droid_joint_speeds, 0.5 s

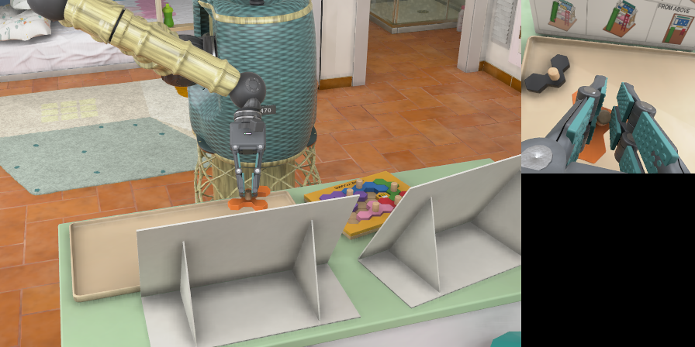R joints 133 35 53 135 64 69 109, 651 -102 112, 67 -9 -74, -12 -99 1, 15. Torso joints 413. Camera 1956 -236 853, -87 11 -47, 13 99 -2

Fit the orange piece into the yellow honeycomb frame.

[-0.08, -0.10, 0.10, -0.06, -0.10, -0.41, -0.45, 0.87, 0.000]
